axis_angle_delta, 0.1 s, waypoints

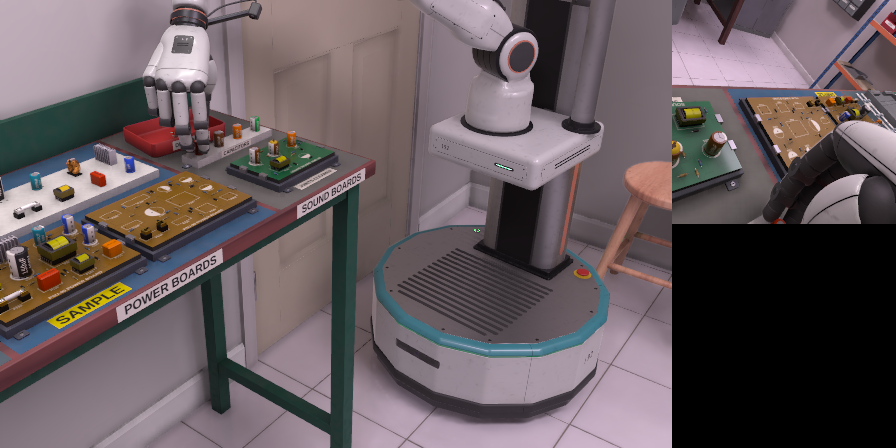R 817 -148 862, 2 2 -100, 76 64 2, 8, tips 21 51 177, 34 80 178, 9 79 178, -14 57 93, -30 56 84. Camera 1552 881 1377, -64 -60 -48, -69 72 1

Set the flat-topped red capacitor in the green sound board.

position: 0.0 0.0 0.0; rotation: -0.16 -0.99 -0.02 0.6; gripper: 0.0; thumb: 0.1 1.2 -0.3; index: -0.1 -0.3 -0.2; middle: 0.0 -0.2 -0.3; ring: 0.0 0.0 -0.4; little: 0.1 0.0 -0.4
